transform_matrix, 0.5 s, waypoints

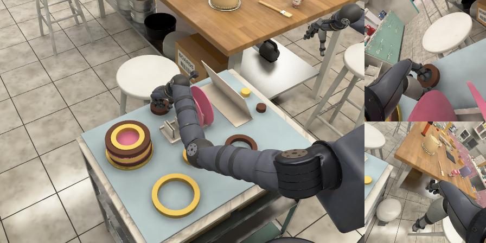R 660 -230 262, 0 0 -100, 100 0 0, 96, tips 15 -12 123, 21 106 124, 4 106 125, -13 107 122, -28 104 102. L 721 384 49, 0 0 -100, -88 -47 1, 25, tips 15 -27 124, 24 -67 125, 7 -67 125, -10 -41 66, -22 -39 59. Base. Camera -323 652 1128, 64 -21 -74, -31 -95 0
right matrix: 0.000 1.000 0.000 0.660 1.000 0.000 0.000 -0.230 0.000 0.000 -1.000 0.262; gripper: 0.096; thumb: 0.015 -0.012 0.123; index: 0.021 0.106 0.124; middle: 0.004 0.106 0.125; ring: -0.013 0.107 0.122; little: -0.028 0.104 0.102
left matrix: 0.472 -0.882 -0.004 0.721 -0.882 -0.472 -0.003 0.384 0.001 0.005 -1.000 0.049; gripper: 0.025; thumb: 0.015 -0.027 0.124; index: 0.024 -0.067 0.125; middle: 0.007 -0.067 0.125; ring: -0.010 -0.041 0.066; little: -0.022 -0.039 0.059
base: 0.000 0.000 0.000

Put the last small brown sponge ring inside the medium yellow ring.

left matrix: 0.472 -0.882 -0.002 0.722 -0.882 -0.472 -0.003 0.384 0.001 0.004 -1.000 0.034; gripper: 0.012; thumb: 0.015 -0.033 0.124; index: 0.024 -0.059 0.125; middle: 0.007 -0.058 0.125; little: -0.021 -0.039 0.059
